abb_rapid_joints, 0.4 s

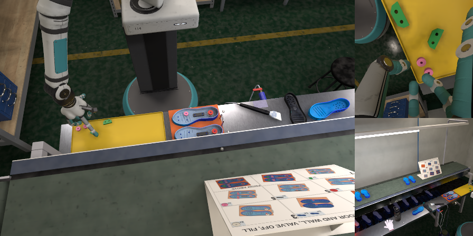R joints 44 49 102 0 29 30, 435 -364 64, 0 0 -100, 27 -96 0, 31, tips 0 -24 147, 110 -36 132, 14 19 147, -14 19 146, -111 -36 131. Torso joints 764. Base. Camera 962 6 1035, -43 6 -90, 14 99 0
MoveAbsJ [44.2,49.2,102.0,0.0,28.8,30.0], vmax, fine, tool0;
g_MoveTo 31.2;
Set_thumb [0.0,-23.7,146.9];
Set_index [110.0,-35.6,131.8];
Set_middle [13.6,19.1,146.7];
Set_ring [-14.1,18.9,146.5];
Set_little [-111.2,-36.0,130.7];
Set_torso [763.7];
Set_base [0.0,0.0,0.0];

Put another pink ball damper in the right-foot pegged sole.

MoveAbsJ [43.6,54.9,97.1,0.0,28.0,30.7], vmax, fine, tool0;
g_MoveTo 31.1;
Set_thumb [0.0,-23.8,146.9];
Set_index [113.5,-36.7,128.2];
Set_middle [14.4,19.5,146.7];
Set_ring [-13.7,18.3,146.5];
Set_little [-113.3,-36.5,128.6];
